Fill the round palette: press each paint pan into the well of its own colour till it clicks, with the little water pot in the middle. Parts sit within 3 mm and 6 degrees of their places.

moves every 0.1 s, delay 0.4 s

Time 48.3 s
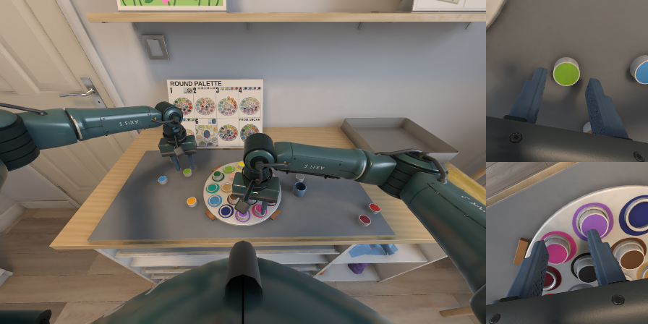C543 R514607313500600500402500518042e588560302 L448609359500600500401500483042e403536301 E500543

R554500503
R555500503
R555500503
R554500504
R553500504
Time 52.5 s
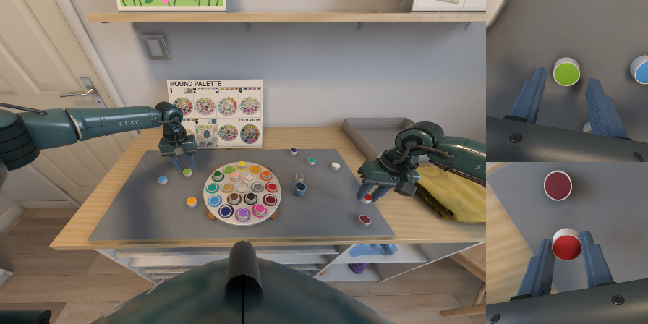C543 R591604322500600499402500518028e630547261 L448609359500600500401500483042e403536301 E500543

R448500513
R448500514
R448501514
R450503514
R452505513
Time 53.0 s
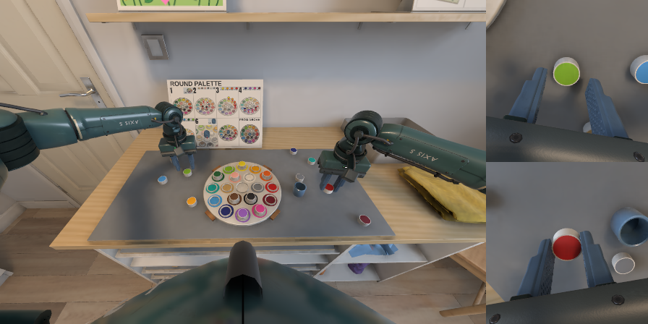C543 R563602330500600499402500518028e617553282 L448609359500600500401500483042e403536301 E500543

R459508511
R466510509
R476509506
R486507503
R494504501
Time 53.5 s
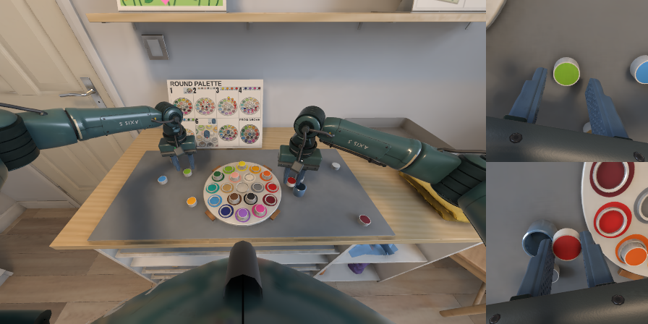C543 R537604337500600499402500518028e598556298 L448609359500600500401500483042e403536301 E500543

hold
hold
R500506501 L500506500
R500512501 L500513500
R500513500 L500515500
